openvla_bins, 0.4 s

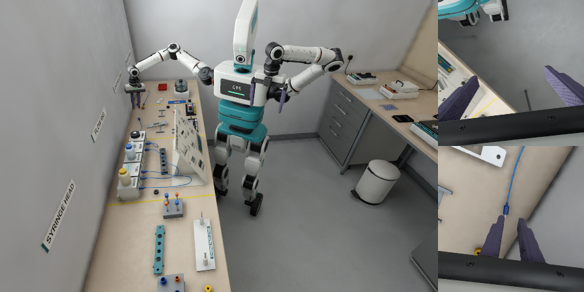R -589 -279 1710, -13 80 58, -87 19 -46, 26. L 223 -188 1148, -2 78 63, 90 29 -33, 128. Base. Camera 985, 2 -77 -63

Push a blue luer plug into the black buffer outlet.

129 172 162 128 131 129 52 128 128 128 128 128 128 255 128 128 128
